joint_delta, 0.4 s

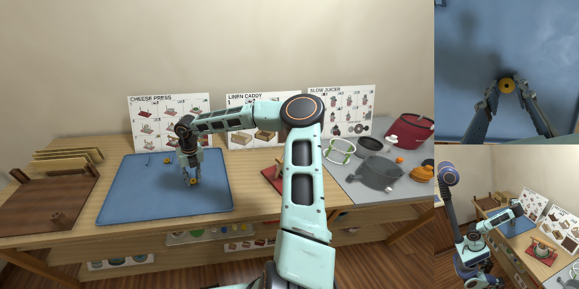R joints 27 62 73 102 116 -69 48, 499 173 28, 0 1 -100, 29 -96 -2, 31. Torso joints 284. Base. Head -7 40. Camera 5 125 631, 77 -9 -64, -12 -99 0

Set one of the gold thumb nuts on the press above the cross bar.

R558472572496530440383490 T501
